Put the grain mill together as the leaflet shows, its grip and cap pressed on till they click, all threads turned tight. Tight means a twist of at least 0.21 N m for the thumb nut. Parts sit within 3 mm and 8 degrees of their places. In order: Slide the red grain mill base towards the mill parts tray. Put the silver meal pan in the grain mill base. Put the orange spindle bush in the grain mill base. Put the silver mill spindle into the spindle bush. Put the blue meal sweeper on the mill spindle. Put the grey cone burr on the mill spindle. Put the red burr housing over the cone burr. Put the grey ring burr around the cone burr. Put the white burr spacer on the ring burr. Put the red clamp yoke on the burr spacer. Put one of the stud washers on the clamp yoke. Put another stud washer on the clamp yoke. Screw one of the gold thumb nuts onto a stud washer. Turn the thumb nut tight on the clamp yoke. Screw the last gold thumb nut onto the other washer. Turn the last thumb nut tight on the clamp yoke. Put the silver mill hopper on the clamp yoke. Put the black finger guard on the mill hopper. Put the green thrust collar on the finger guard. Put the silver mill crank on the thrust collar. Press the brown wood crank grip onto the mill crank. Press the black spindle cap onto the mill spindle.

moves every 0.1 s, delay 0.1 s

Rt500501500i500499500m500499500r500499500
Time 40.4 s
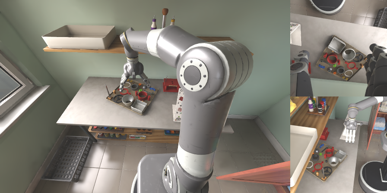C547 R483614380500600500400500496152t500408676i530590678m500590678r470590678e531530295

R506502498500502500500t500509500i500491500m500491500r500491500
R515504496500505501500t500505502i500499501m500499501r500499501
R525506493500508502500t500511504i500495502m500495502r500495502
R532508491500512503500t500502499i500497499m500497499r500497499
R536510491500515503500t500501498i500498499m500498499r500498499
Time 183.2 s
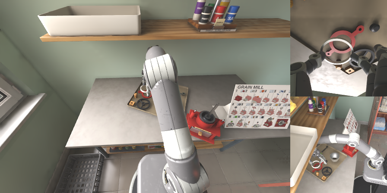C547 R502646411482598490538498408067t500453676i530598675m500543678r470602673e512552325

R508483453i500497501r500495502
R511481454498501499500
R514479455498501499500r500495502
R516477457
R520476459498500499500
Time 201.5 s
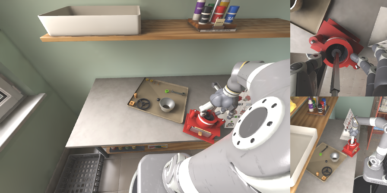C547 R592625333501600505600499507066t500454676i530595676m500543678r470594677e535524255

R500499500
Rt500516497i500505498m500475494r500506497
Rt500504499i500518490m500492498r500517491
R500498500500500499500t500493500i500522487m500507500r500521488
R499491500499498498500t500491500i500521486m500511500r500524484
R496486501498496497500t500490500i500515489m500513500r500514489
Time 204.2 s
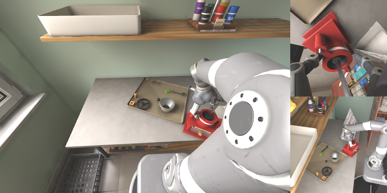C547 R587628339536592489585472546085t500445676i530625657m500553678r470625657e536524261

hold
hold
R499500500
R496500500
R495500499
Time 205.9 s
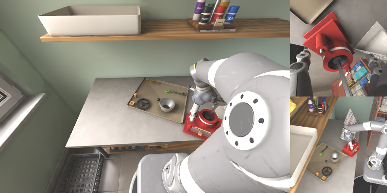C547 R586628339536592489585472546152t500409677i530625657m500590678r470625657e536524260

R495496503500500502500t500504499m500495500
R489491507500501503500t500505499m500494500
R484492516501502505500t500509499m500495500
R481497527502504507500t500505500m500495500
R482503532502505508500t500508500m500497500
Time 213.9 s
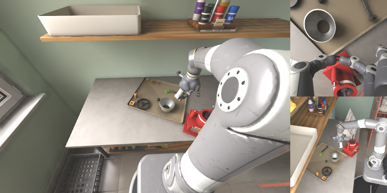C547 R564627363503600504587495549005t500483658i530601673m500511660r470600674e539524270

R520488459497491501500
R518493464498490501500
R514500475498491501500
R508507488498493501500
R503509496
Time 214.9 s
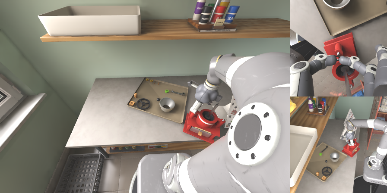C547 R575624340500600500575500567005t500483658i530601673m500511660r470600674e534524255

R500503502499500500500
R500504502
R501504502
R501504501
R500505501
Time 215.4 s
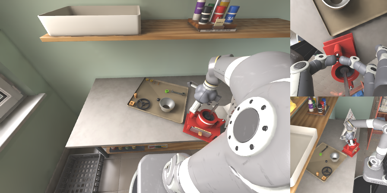C547 R575626341500600499575500567005t500483658i530601673m500511660r470600674e535524257

R500505500
R500505500
R500505500
R500500500
hold
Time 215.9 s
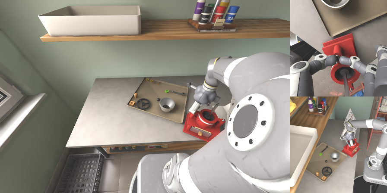C547 R575628342500600500575500567005t500483657i530601673m500512660r470600674e536524258

hold
hold
hold
hold
R500497500
R500494500
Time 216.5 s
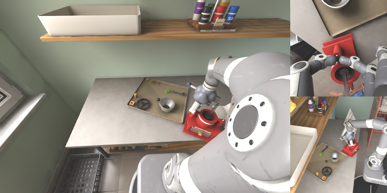C547 R575627341500600499575500567005t500484657i530601673m500512660r470600674e535524258

hold
hold
hold
R500500499
R499502499
R499503499
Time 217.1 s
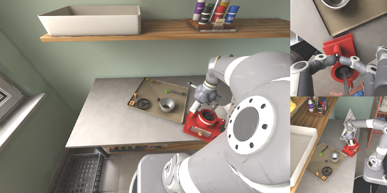C547 R575626341500600499575500567005t500484657i530601673m500512660r470600674e535524257

R500504500
R500504500
R500504500
R500504500
R500505500
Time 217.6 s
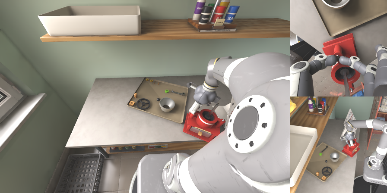C547 R575628341500600500575500567005t500484657i530601673m500512660r470600674e535524258

R500504500
hold
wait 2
R500499500t500501500m500498499
Rt500500499m500499500
R500499500t500498500m500502500
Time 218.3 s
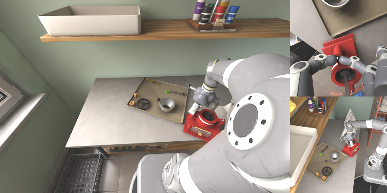C547 R575629341500600499575500567005t500483657i530601673m500512660r470600674e535524258

R500497500t500499500m500501500
R500489500t500498500m500502500
R499482502500501501500t500494500i500508495m500508500r500508495
R492482512502505503500t500495500i500515490r500516490
R486487525503509504500i500516489r500516490
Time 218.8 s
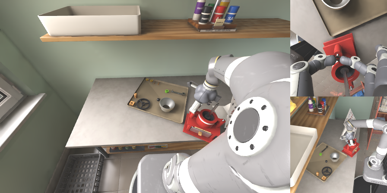C547 R574625341500600500575501566010t500481657i530602673m500514660r470601673e535524257

R480495537503509504500i500515489r500514490
R477503544503509504500i500510492r500510492
R477509545503509503500t500499501i500507495r500508494
R477512545504508502500r500505496
R478514545504508502500t500500501
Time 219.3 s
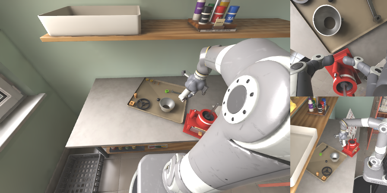C547 R564623362494600505585503552020t500477657i530623659m500520660r470622659e539524268

R479515546504508502500i500501499
R480516546503507501500
R479517545503507501500
R480518545504508501500
R481518545504508500500
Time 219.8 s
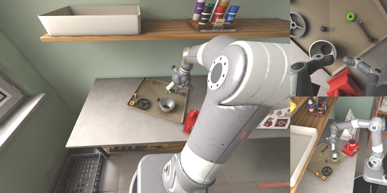C547 R552632387492599511592503540020t500477658i530625657m500520660r470624657e543528288

R481519545504507500500
R481519545504507499500
R481519545504508499500
R481519545503508499500
R481519545503508499500
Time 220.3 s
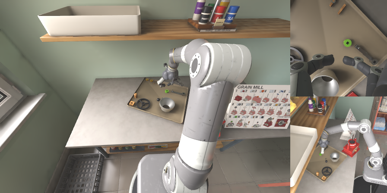C547 R541642412495598517597501526020t500477658i530625657m500520660r470624657e542536309

R480519545504508498500
R479518545504507498500
R480517545504507498500
R482515541504506498500
R484512536503505498500
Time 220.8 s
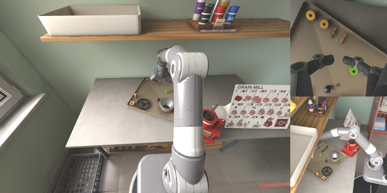C547 R530652437500598521599497511020t500477658i530625657m500520660r470624657e534551329

R487508528503504498500
R491506520503503498500
R496503510502502499500
R500501503
hold
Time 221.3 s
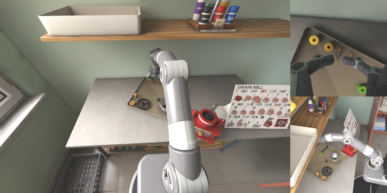C547 R523656451505597524600494504020t500477658i530625657m500520660r470624657e528563339

hold
hold
R500502500
R500504500
R500505500e504502502
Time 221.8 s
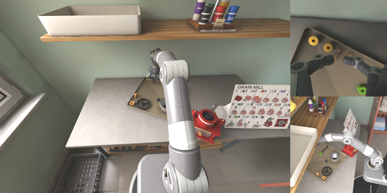C547 R524657451505597525600494504020t500477658i530625657m500520660r470624657e528563339

R501506500
R501506499
R499506499
R499505500
R500505500
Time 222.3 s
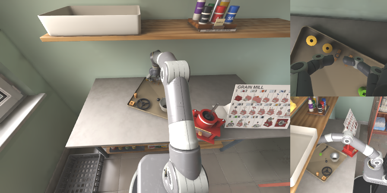C547 R524660451505597525600494504020t500477658i530625657m500520660r470624657e529563340

R500505500
R500506500
R500506500
R500505500
R500505500500499500500
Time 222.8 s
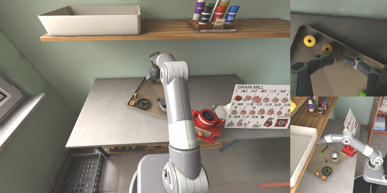C547 R524663451505597525600494504020t500477658i530625657m500520660r470624657e529565340

R500505500
R501504500
hold
hold
hold
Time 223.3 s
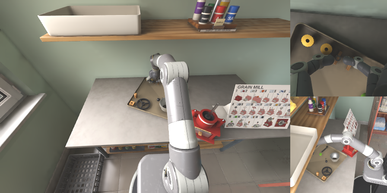C547 R524665451505597525600494505020t500477658i530625657m500520660r470624657e529565341

Rt500505500m500495500
hold
Rt500505500
Rt500504500m500495500
Rt500503500m500495500
Rt500498499m500495500
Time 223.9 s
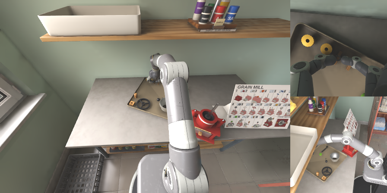C547 R524665451505597525600494505010t500482658i530625657m500515660r470624657e529565341

Rt500498499m500499500
Rt500502498i500498502m500498498r500499501
Rt500504499i500493506m500497498r500494505
Rt500503500m500498499r500493506
Ri500492506r500493506
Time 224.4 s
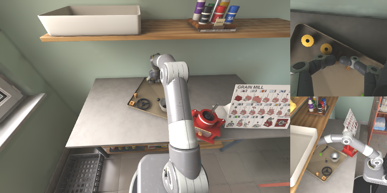C547 R524665451505597525600494505007t500482658i530623658m500512660r470623658e529565341

R500500500500501500500t500502499i500493505r500494505
R500499500i500493505r500496503
R500498500r500499500
R500494499499499500500
R501488498t500502499i500498501m500497499r500498501
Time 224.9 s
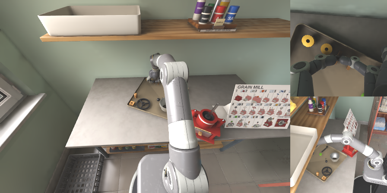C547 R524665451505597525600494504006t500483658i530612667m500512660r470614666e529565341

R503483492499497499500t500502499r500496503
R506481481499495499500
R509480471498494500500
R513480463498494500500
R516481459497494499500
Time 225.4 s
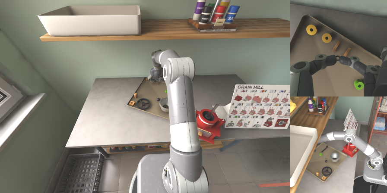C547 R526656443504597523599493511005t500483658i530610668m500512660r470611668e531556334

R516481457497494499500
R518481457497494499500t500503499i500499501m500497498r500499501
R519482457497494500500i500498502r500497501
R519482457497494500500i500496503m500496498r500497502
R519483457496494499500t500503499i500494503m500495498r500496502
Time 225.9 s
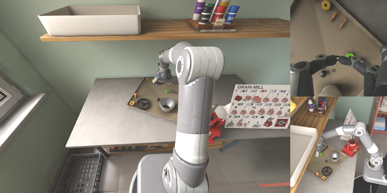C547 R535645419503598520597493523005t500483658i530610668m500512660r470610669e537539314

R519483457496495499500i500495503r500494503
R520483458496495500500i500495503
R521483458497494500500i500496502r500495503
R521483458497494499500
R521484458496494499500
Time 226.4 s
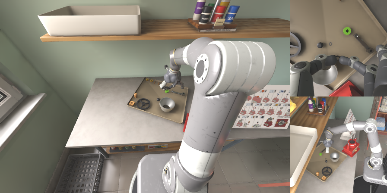C547 R546636395501599516594493534005t500483658i530602673m500511660r470602672e540529293

R522484458496494500500
R523485458496494500500
R523485458496494499500
R523485458496494499500
R523486458496493500500
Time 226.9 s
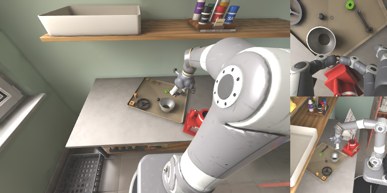C547 R558627372501599511589494545005t500483658i530600673m500511660r470601674e539525273

R523487458496492500500
R523489458495492500500
R522493460495491500500
R520498465495491500500
R514504475495492499500
